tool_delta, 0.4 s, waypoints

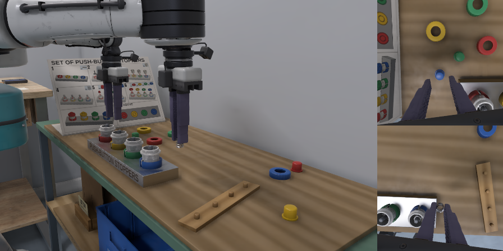R -21 221 765, 1 100 0, 50 0 -86, 18. L -259 249 1128, -1 100 0, 69 1 -72, 42. Base. Camera 344, 0 25 97, 100 0 0

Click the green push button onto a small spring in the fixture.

R462410478501499499482 L539556529499501493500 B500500500
